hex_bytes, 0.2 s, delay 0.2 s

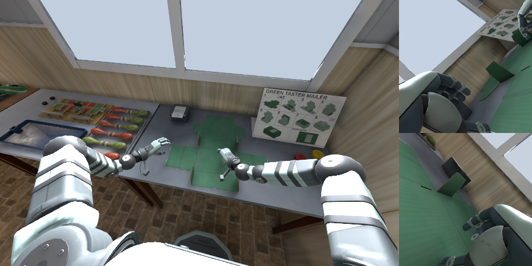R 117 669 404, -14 91 38, -32 -41 85, 32, tips 12 8 105, 12 70 105, 5 37 62, -8 34 56. L -182 632 437, 49 74 46, -54 67 -51, 49, tips 13 -9 105, 18 -70 106, 4 -70 105, -10 -70 102. Base. Camera 697, 0 76 65, 100 0 0

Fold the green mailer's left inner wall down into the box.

8008008008008008008F88008008008008008008008008008008008007FC81A83C7797DB7B3655800800800800800800800800800800800800800800800
